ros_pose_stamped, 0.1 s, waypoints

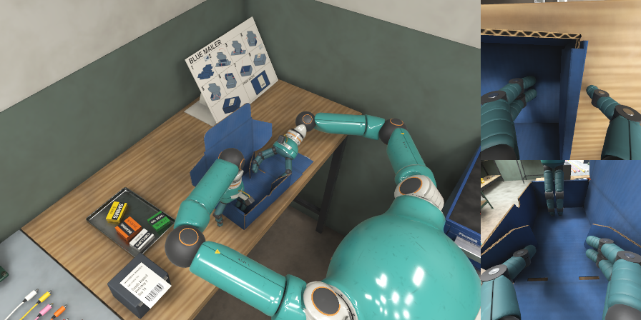R 531 -97 37, -4 89 -45, 100 6 2, 78, tips 0 -48 146, 12 47 146, -12 48 147. L 511 95 22, 0 4 -100, -4 100 4, 78, tips 0 49 145, 12 -46 147, -12 -46 147. Base. Camera -53 616 1053, 49 -49 -72, -71 -70 0
right_pose: {position: {x: 0.5314, y: -0.0972, z: 0.0372}, orientation: {x: -0.580, y: -0.624, z: -0.366, w: 0.374}}
right_gripper: {position: 0.0782}
right_thumb: {thumb_x: 0.0000, thumb_y: -0.0482, thumb_z: 0.1457}
right_index: {index_x: 0.0115, index_y: 0.0465, index_z: 0.1463}
right_middle: {middle_x: -0.0115, middle_y: 0.0477, middle_z: 0.1469}
left_pose: {position: {x: 0.5106, y: 0.0947, z: 0.0215}, orientation: {x: 0.020, y: -1.000, z: -0.021, w: 0.001}}
left_gripper: {position: 0.0779}
left_thumb: {thumb_x: 0.0000, thumb_y: 0.0489, thumb_z: 0.1454}
left_index: {index_x: 0.0115, index_y: -0.0460, index_z: 0.1467}
left_middle: {middle_x: -0.0115, middle_y: -0.0461, middle_z: 0.1467}
base: {forward: 0.0000, left: 0.0000, turn_left: 0.000}

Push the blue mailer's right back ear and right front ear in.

right_pose: {position: {x: 0.5333, y: -0.0985, z: 0.0356}, orientation: {x: -0.580, y: -0.624, z: -0.366, w: 0.374}}
right_gripper: {position: 0.0789}
right_thumb: {thumb_x: 0.0000, thumb_y: -0.0495, thumb_z: 0.1455}
right_index: {index_x: 0.0115, index_y: 0.0478, index_z: 0.1460}
right_middle: {middle_x: -0.0115, middle_y: 0.0472, middle_z: 0.1468}
left_pose: {position: {x: 0.5092, y: 0.0942, z: 0.0113}, orientation: {x: 0.010, y: -0.999, z: -0.035, w: 0.005}}
left_gripper: {position: 0.0883}
left_thumb: {thumb_x: 0.0000, thumb_y: 0.0489, thumb_z: 0.1450}
left_index: {index_x: 0.0115, index_y: -0.0554, index_z: 0.1469}
left_middle: {middle_x: -0.0115, middle_y: -0.0557, middle_z: 0.1474}
base: {forward: 0.0003, left: -0.0001, turn_left: 0.000}
